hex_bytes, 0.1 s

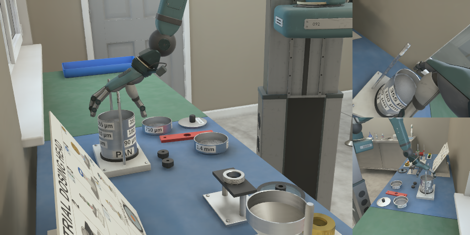R -176 354 1039, -11 99 -4, -98 -11 -15, 96, tips 13 -23 117, 21 118 117, 4 118 118. Base. Camera 494, -1 33 94, 100 4 0

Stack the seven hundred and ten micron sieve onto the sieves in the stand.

78C73E7A381B7EF82500080F7FD7FC800800800800800800800800800
